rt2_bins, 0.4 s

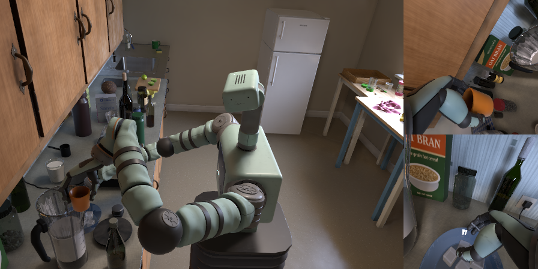R 639 -91 86, 5 50 -87, 100 -9 0, 39, tips 12 14 105, 18 65 105, 3 65 105. L 472 246 464, 3 34 -94, -97 -23 -11, 42, tips 12 -12 104, 18 -67 105, 3 -66 105. Base. Camera 215 881 1036, -6 -86 -50, -100 3 7

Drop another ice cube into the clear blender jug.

0 129 128 118 128 128 133 131 128 128 128 128 128 128 128 128 128 128 128 128 128 128 128 169 128 128 128 128 128 128 128 128 128 128 128 128
